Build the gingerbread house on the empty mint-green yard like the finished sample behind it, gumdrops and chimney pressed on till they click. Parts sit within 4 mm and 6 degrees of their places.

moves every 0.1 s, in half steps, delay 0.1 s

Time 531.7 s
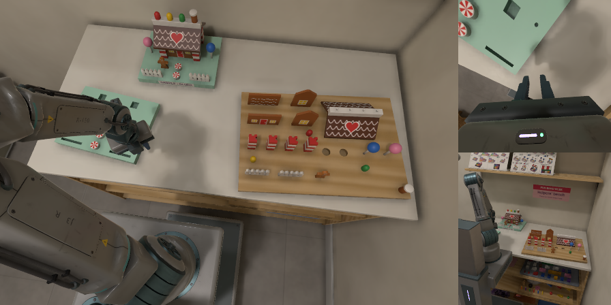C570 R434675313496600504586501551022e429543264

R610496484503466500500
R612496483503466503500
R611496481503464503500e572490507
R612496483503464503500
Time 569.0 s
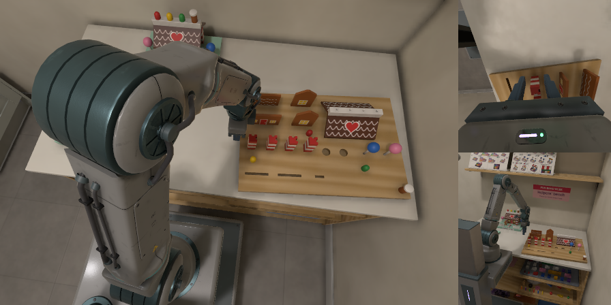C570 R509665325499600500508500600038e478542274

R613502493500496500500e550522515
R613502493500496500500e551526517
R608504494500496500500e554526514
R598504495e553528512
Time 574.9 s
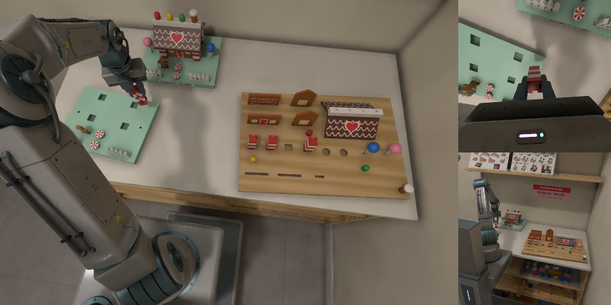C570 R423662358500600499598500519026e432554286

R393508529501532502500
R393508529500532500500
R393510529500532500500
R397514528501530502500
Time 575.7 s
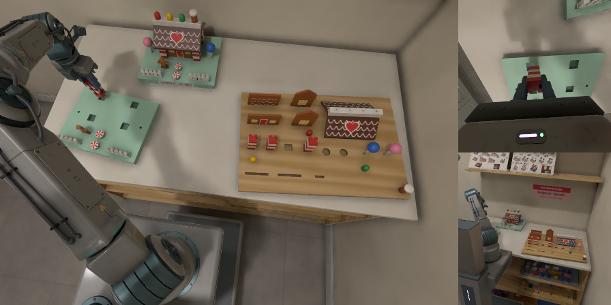C570 R382669369500600499597500478026e409576292

R494516502
R500508500501500502500
hold
hold
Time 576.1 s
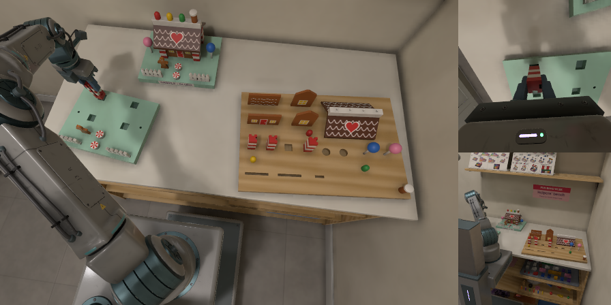C570 R381672369500600500597500476026e408580294

R500500500
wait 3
R500504500
R501510502
R501514502
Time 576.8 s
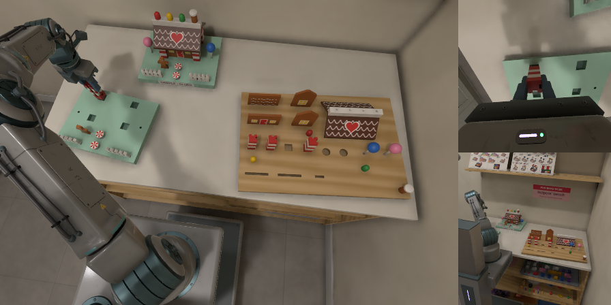C570 R381673369500600500597500476026e407580294

R500516500
R499518498
R500520500
R500516500
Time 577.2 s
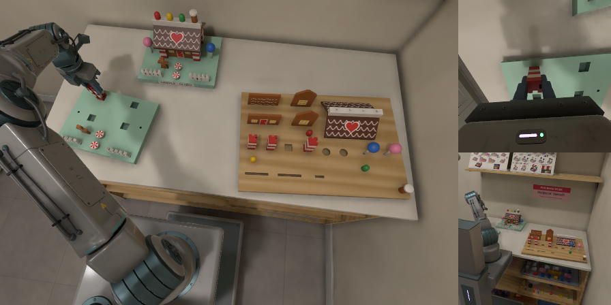C570 R381677369500600500597500476026e407581294

R500510500
hold
hold
hold
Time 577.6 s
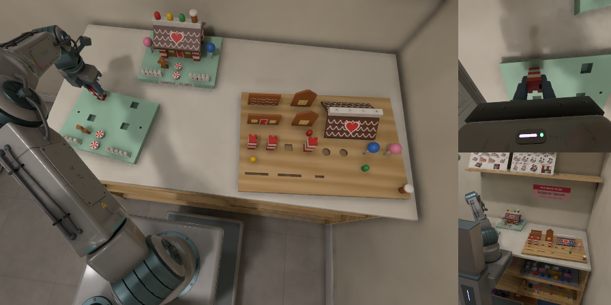C570 R381678370500600500597500476026e407583295

hold
R500502500500500500512
hold
hold
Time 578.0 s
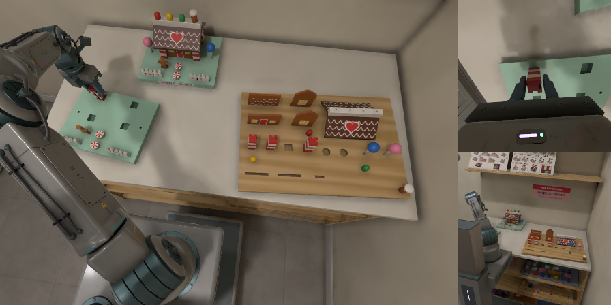C570 R381679369500600500597500476038e407583295

hold
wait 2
R502492499
R502480499
R500466500
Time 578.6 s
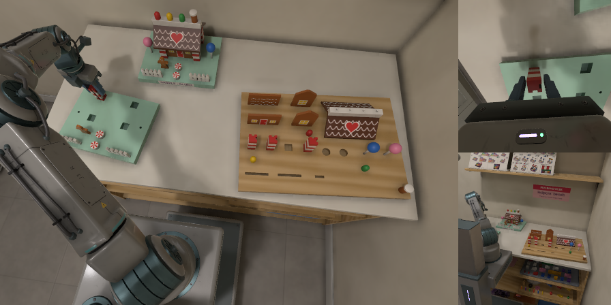C570 R381678369500600500597500476038e407582295

R503456500
R520448496
R543444489500498500500
R574454481e529442475
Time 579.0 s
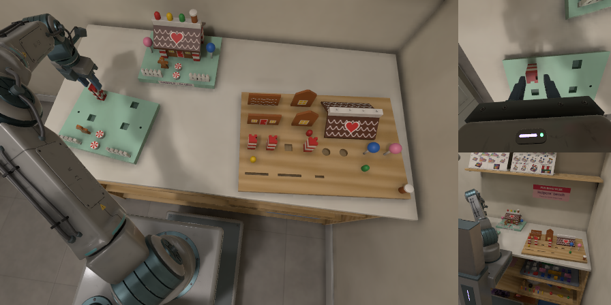C570 R383668369500600500597500476038e409577293

R594470477500498500500
R603484475500496500500
R604490474
R604496474499496498500
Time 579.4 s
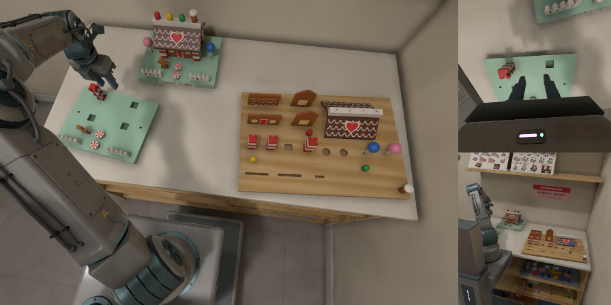C570 R403662364499600500598501479038e417565288

R604500474
R604502474499496498500
R607500474
R607500474500496500500e543474492
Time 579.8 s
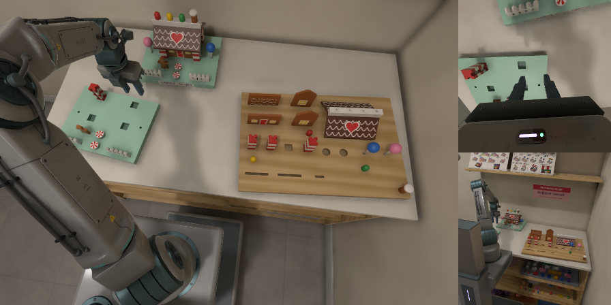C570 R425662358500600500598500481038e427556286

R604502474
R604502474500498500500
R604502474499496498500
R604502474
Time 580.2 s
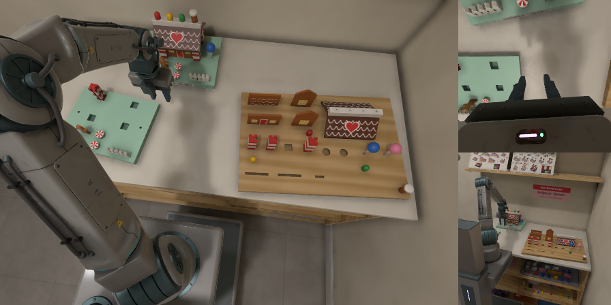C570 R448663352499600500599501483038e437551284

R604502474500496500500
R604500474
R607500474500498500500
R605502475499496498500e541496504
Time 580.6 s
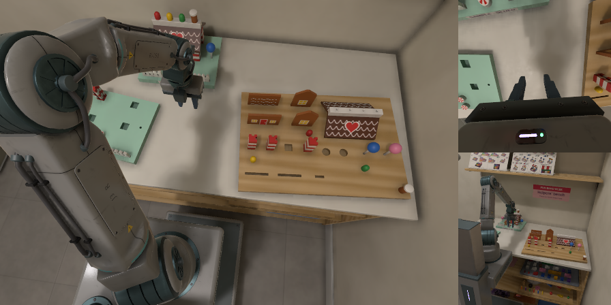C570 R470663347499600500599501486038e448548284

R604502474e539500506
R603502472500496500500
R606502472
R607502474500498500500
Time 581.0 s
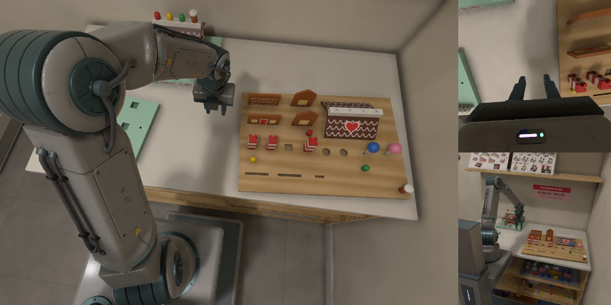C570 R492663341499600500599501489038e458547284

R605502475499496498500
R604502474
R604502474500496500500
R603502475
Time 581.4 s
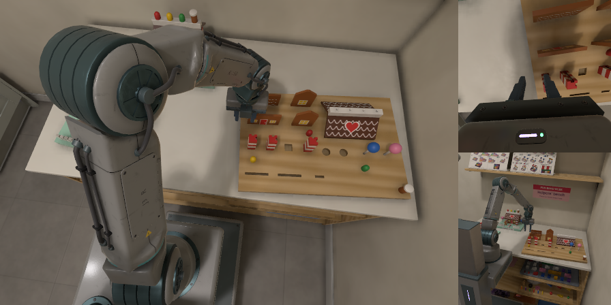C570 R515664335499600500600501491038e470548286

R604502474502496499500e549516511
R604502474
R604502474499496498500
R606502472
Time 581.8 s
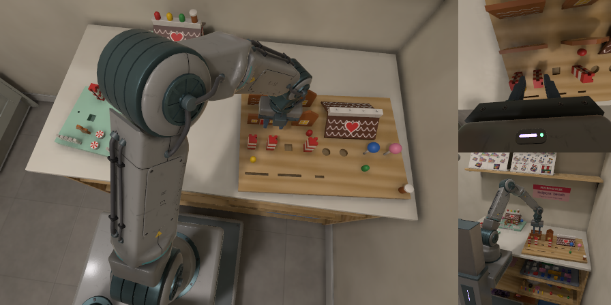C570 R537664330499600500600501494038e481551288

R604504474500498500500
R598504476502498499500
R590506478502496499500
R571508481
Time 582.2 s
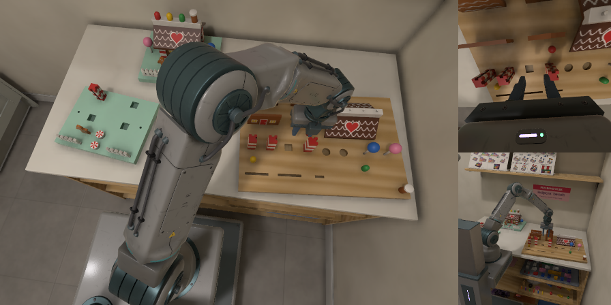C570 R559665325499600500600501496038e494557289

R551512485500498500500
R528514492
R509512498
R500508500
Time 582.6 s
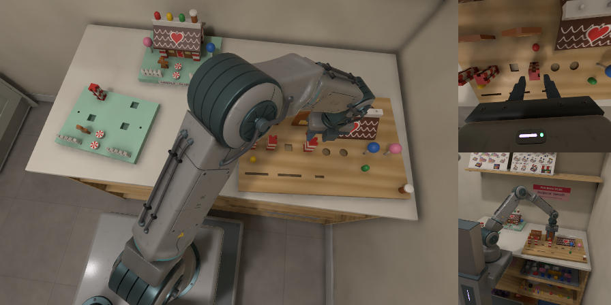C570 R568668322499600500600501497038e503562289

R498504501
hold
hold
hold
R500512500
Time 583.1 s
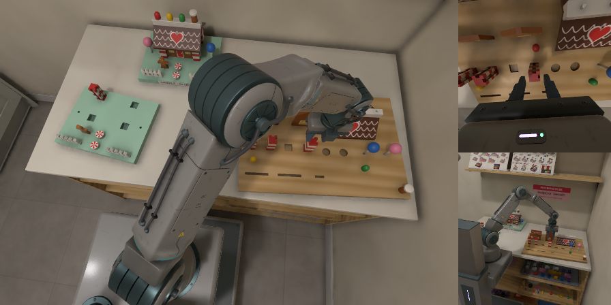C570 R568669322499600500600501497038e503562289

R500524500
R500534500
R500538500
R498534501
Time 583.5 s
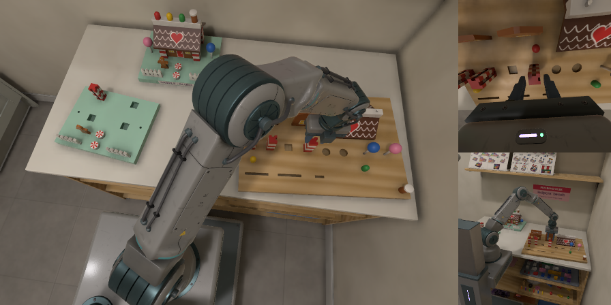C570 R568673322499600500600501497038e504564290

R498526501e502516514
R500516500e499510511
R500508500e501504504
hold
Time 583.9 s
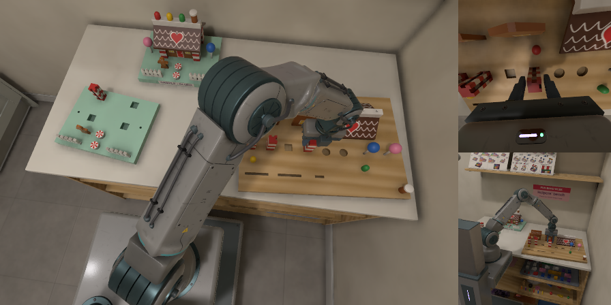C570 R568679322499600500600501497038e505567293

hold
R500500500500500500462
hold
hold
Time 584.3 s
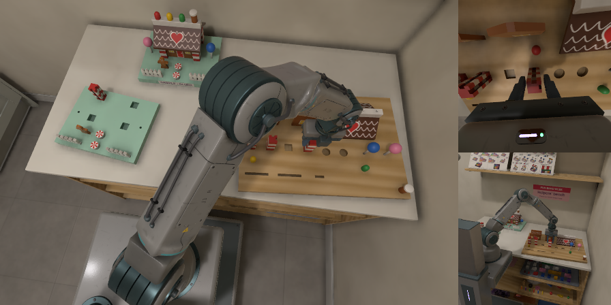C570 R568679322499600500600501497033e506567293

hold
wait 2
R500490500
R500482500
R500470500
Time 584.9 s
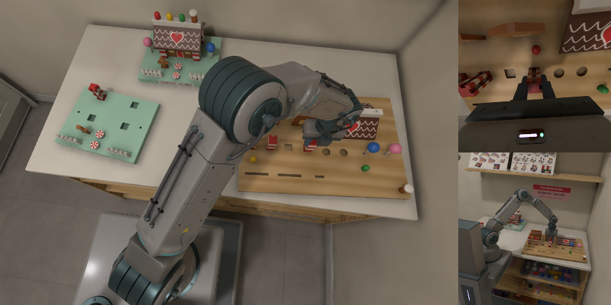C570 R568678322499600500600501497025e505567292

R498458501
R496438501500498500500
R490420501500494500500
R474410507500486500500
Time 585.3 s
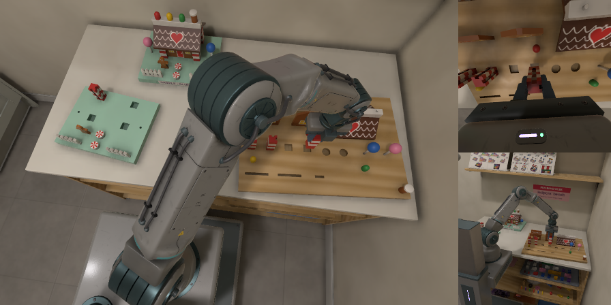C570 R567667322500600500600500498025e503562290

R457410511498478501500
R441430514498470501500
R432456516500464500500
R429480519500462500500
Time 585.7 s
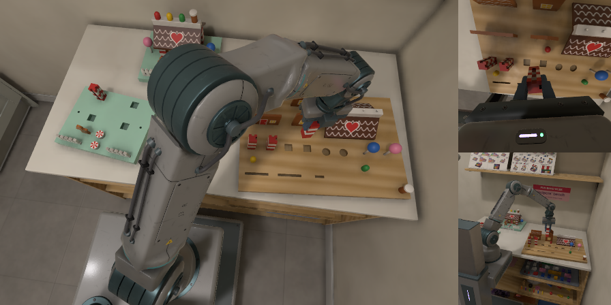C570 R557651325499600500599501517025e494552283

R428494520500460500500
R426504519500460500500
R428508517500462500500
R428512517498462501500
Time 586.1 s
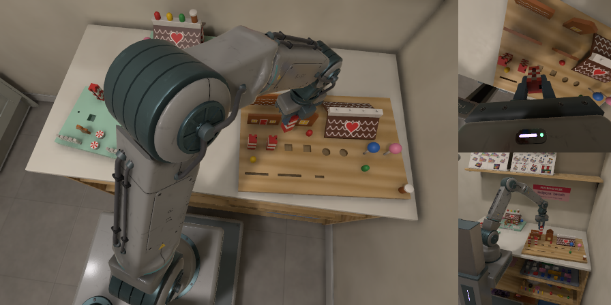C570 R542650329500600500589500545025e487547279

R429512519498462501500e470492496
R426510519500462500500
R426508519500462500500
R428510517500462500500
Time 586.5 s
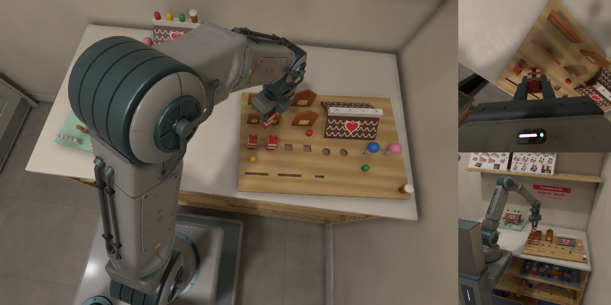C570 R526652333500600500573500568025e481545278

R431512518500462500500
R429510519501460502500
R428508517501460502500
R428510517500462500500
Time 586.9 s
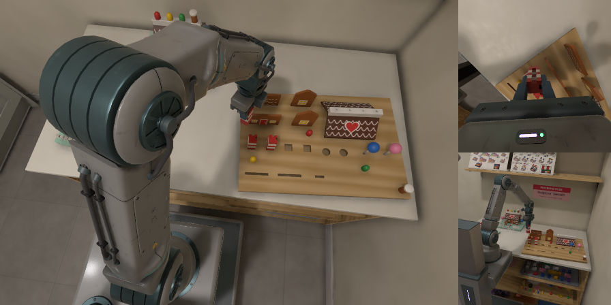C570 R511654336500600500550500586025e476543277

R426512519500462500500
R428510520500462500500
R429510519500462500500
R428510517498462501500
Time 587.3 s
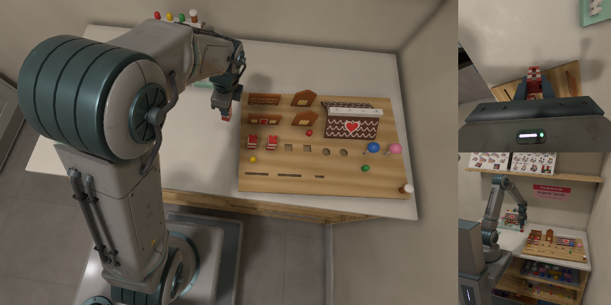C570 R496657340500600500524500597025e472543277

R428510517500462500500
R428510517501462502500
R428510517501460502500
R429510519500460500500e476508515
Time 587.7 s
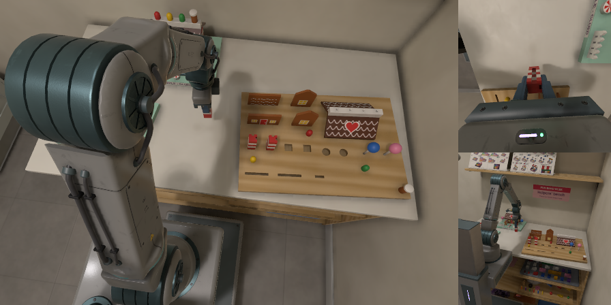C570 R480659344500600500495500600025e469544279

R429510519500462500500e475508517
R428510517500462500500
R428510517500462500500
R428510517500462500500
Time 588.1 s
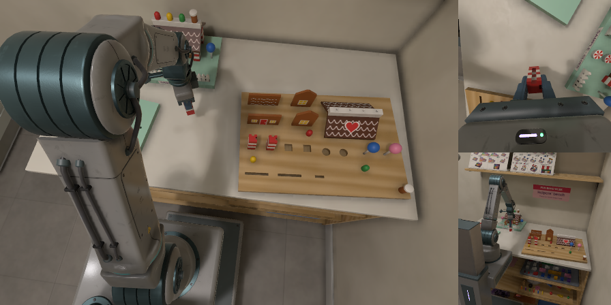C570 R465661348500600500467500594025e464545282

R428510517500462500500
R429510519501462502500
R429510519501462502500
R428510517500462500500
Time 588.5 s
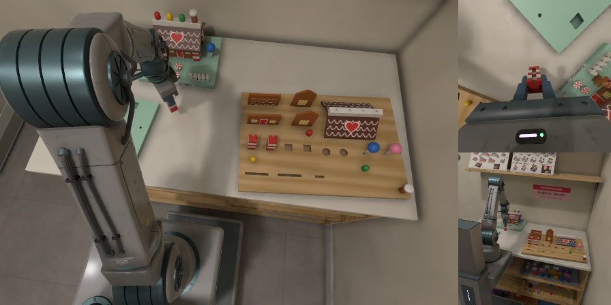C570 R449663352500600500441500581025e460548286

R428512517500460500500
R429512519500460500500
R429510519500462500500
R428510517500462500500
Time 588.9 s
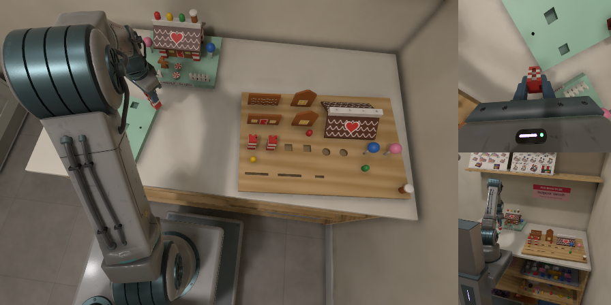C570 R434666356501600500420501560025e456552291

R428512517501462502500e470524523
R431514518501464502500
R436514515500466500500
R449514512500472500500
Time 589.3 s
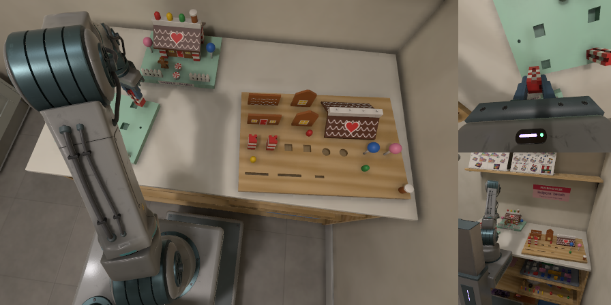C570 R419668360500600500407500536025e450557296

R462514509501480502500
R480514504501490502500
R494514502500496500500
hold
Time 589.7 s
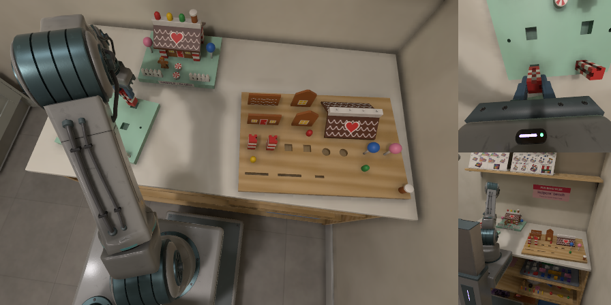C570 R412671361500600500403500524025e447561299

R500504500
hold
hold
hold
R502504499
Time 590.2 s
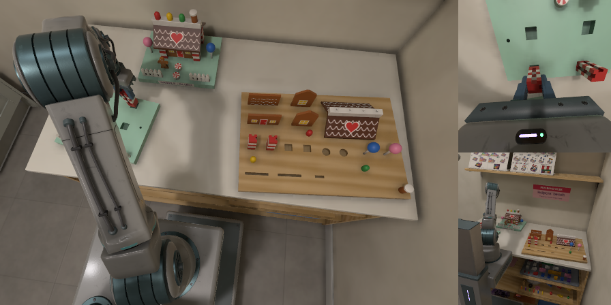C570 R412672361500600500403500524025e446562300

R502510499
R500514500
R500516500
R500518500
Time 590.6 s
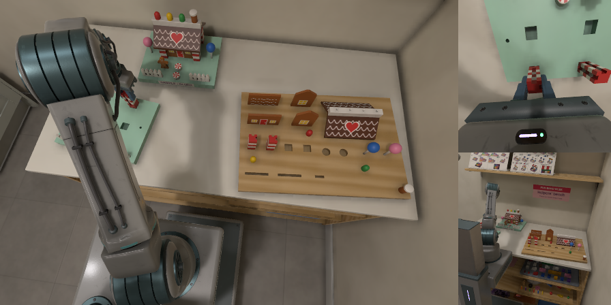C570 R412675361500600500403500524025e446563301

R502520499
R502516499
R502510499
hold
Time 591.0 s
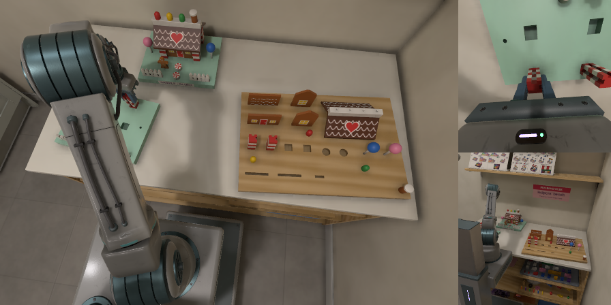C570 R412678361500600500403500524025e446565302

hold
R500502500498500501513
hold
hold
R500500500
